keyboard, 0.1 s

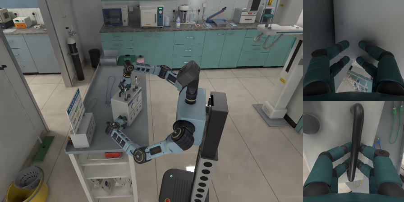R -223 817 1247, -24 97 7, -93 -25 26, 0, tips 19 -3 128, 19 6 131, -19 3 129, -19 -5 130. L -226 1008 1085, 24 47 85, 12 -89 45, 17, tips 18 17 132, 19 -16 131, -19 -16 131, -19 14 129. Base. Camera 1928, 0 60 80, 100 1 0

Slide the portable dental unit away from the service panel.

R> a1 f2 w1 L> a1 s1 z9 thumb 1 -1 0
